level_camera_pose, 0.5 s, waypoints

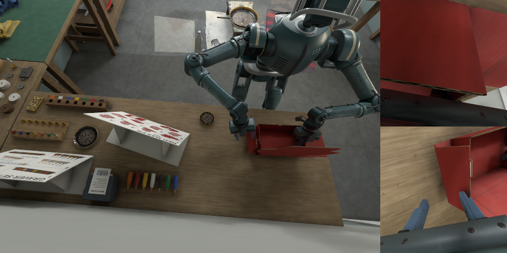R 292 803 271, 39 89 -25, 91 -40 -3, 63. L 615 888 241, -2 84 -54, 100 -2 -6, 3. Base. Camera 906, 2 93 37, 100 -2 0
R573701318539589475591460497063 L654722310498584446600498494003 B500500500

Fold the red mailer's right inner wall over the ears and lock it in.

R587696318511589455599486497086 L654725311499584446600497493004
